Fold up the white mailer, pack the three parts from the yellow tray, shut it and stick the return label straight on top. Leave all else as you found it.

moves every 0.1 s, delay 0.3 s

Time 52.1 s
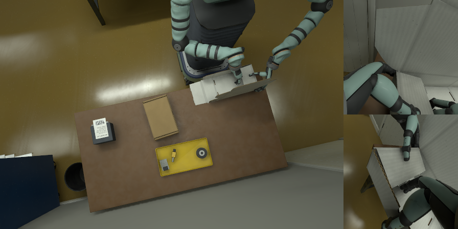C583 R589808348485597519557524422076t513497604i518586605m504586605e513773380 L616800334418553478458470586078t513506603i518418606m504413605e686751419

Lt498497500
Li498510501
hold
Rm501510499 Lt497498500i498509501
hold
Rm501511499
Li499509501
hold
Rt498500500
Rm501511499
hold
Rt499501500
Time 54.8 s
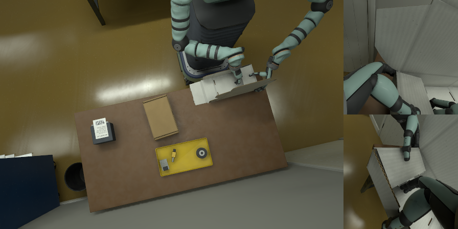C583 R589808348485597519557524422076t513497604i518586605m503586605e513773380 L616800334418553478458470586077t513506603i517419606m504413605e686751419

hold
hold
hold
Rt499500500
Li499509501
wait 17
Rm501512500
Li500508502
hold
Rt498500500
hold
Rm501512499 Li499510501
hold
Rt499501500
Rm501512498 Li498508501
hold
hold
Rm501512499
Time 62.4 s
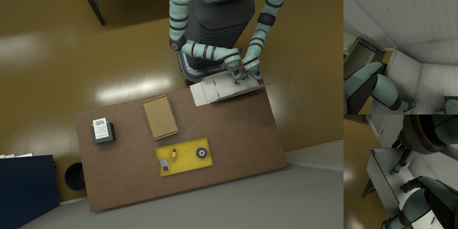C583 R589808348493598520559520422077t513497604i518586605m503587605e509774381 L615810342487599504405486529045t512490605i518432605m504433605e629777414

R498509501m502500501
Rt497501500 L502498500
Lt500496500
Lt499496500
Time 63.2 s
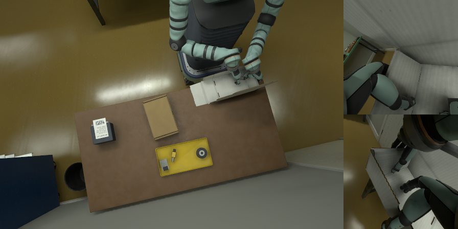C583 R589809348493598520559520422077t513497604i518586605m503587605e509774381 L616810342487599504405486529043t514488604i518432605m504433605e629777415

Lt498497500
L501499500
Lt497497500
hold
hold
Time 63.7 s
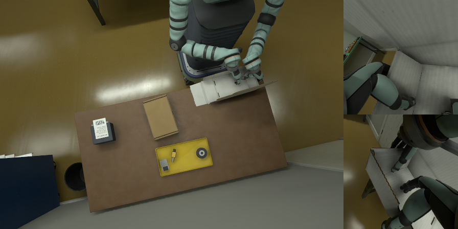C583 R589809348493598520559520422077t513497604i518586605m503587605e509774381 L616809342487599504405486529043t514488605i518432605m504433605e629777415

L501498500
Rm503499502 L501497501t497498499
L501497501
hold
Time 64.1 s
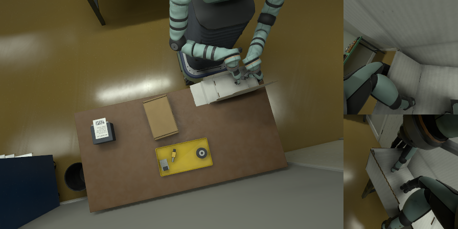C583 R589809348493598520559520422077t513497604i518586605m503587605e509774381 L617809342487599504405486529043t513488605i518432605m504433605e629777415

hold
Rm502498502
hold
L500498500
L501497500t498498500
L501497500
L501497500
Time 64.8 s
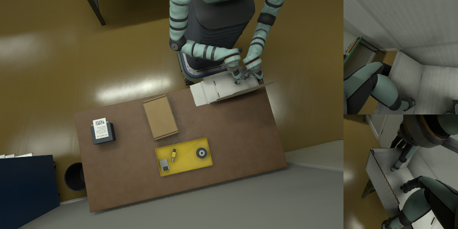C583 R589808348493598520559520422077t513497604i518586605m504587605e509774381 L617809342487599504405486529044t513489604i518432605m504433605e629777415

hold
hold
hold
hold
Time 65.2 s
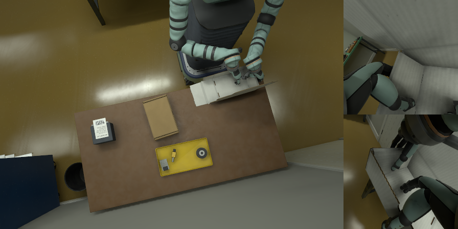C583 R589808348493598520559520422077t513497604i518586605m504586605e509774381 L617808342487599504405486529045t512490604i518432605m504433605e628777415

L501498501
L501497501t499497500
L501497500
Rm501498501 Lt499496500
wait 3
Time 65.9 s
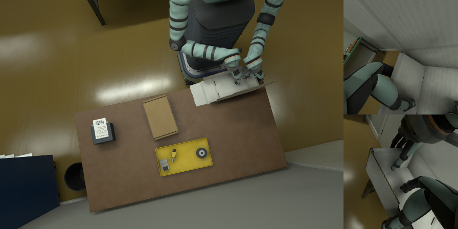C583 R589808348493598520559520422077t513497604i518586605m504586605e509774381 L617807342487599504405486529045t512490605i518432605m504433605e628777415

hold
hold
hold
Rm502497502
hold
Lt499495499
hold
Rm502497503
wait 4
Lt500496500
hold
hold
hold
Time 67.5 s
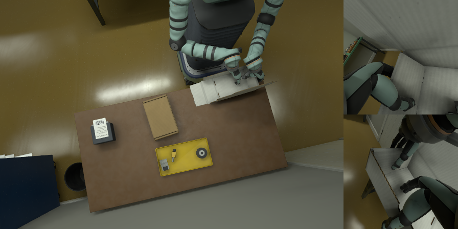C583 R589809348493598520559520422077t513497604i518586605m503586605e509774381 L617807342487599504405486529044t513489604i518432605m504433605e628777415

Rm501497501
Lt499496500
hold
hold
Rm502497502
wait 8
Rm502496502
hold
hold
hold
hold
Rm502496503 Lt499495499
hold
hold
hold
Lt499496500
hold
Rm501496502
hold
Rm501496501
hold
hold
Rm502496502
hold
Rt498500500
hold
hold
hold
hold
hold
hold
hold
Rt497501499
hold
Rt497501500
hold
hold
hold
Rt497502500 Lt500496500
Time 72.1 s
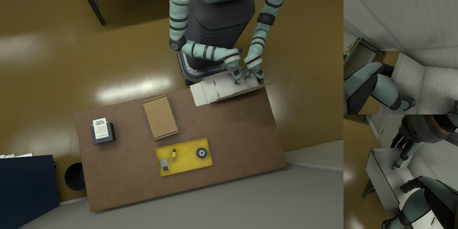C583 R589809348493598520559521422078t514496604i518586605m504586605e509774381 L617807342487599504405486529044t513489604i518432605m504433605e628777415

hold
hold
hold
hold
hold
hold
Lt499497499
hold
hold
hold
hold
Lt499496500
hold
hold
hold
hold
hold
hold
hold
Lt499496500
hold
hold
Rm501495503
hold
hold
hold
hold
Rm501496502
hold
Rm502496501
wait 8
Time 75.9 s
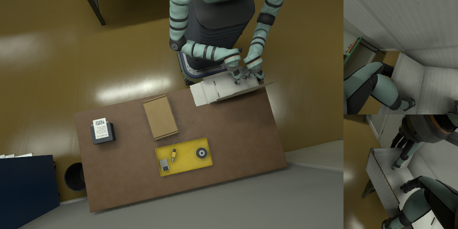C583 R589808348493598520559520422076t513497604i518586605m503586605e509774381 L617807342487599504405486529044t513489604i518432605m504433605e628777415

hold
hold
Lt500496500
hold
hold
hold
hold
hold
Lt499497500
hold
hold
hold
hold
Rm501495502
Lt500496499
hold
hold
hold
hold
Rm502495503
Lt499497500
hold
hold
hold
Lt499496500
Rm502496502
hold
Rm502496501
hold
hold
hold
hold
hold
hold
Rm501495502
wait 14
Rm502495503
hold
hold
hold
hold
hold
hold
Rm502496502 L498502500500499500500t499499499i500498500m500497500e503500498
Rm502496501 L497506500t499500499
L497507500500499500500
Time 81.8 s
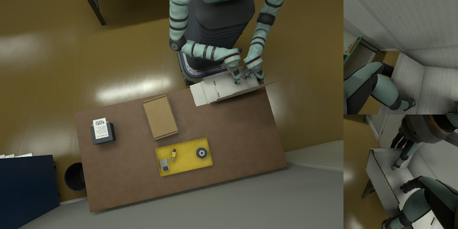C583 R589808347493598520559520422076t513497604i518586605m503586606e509774381 L617807342487599504405486529044t513489605i518432605m504433605e628777415

L497505500500498500500t500499500i500503500m500503500
L498503500t500499501i500505500m500505500
Li500505500
L500500500i500505500m500505500
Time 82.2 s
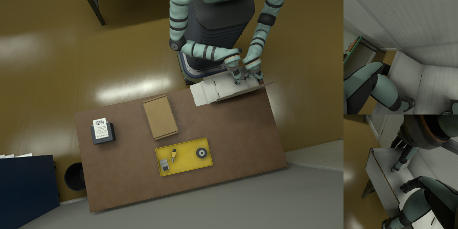C583 R589809347493598520559520422076t513497604i518586605m504586605e509774381 L616809342487599504405486528047t512490604i518430605m504430605e629777415

Lt500499500i500505500m500505500
Lt501500500i500505500m500505500
Lt501500500i500505500m500505500
Li500499500m500505500
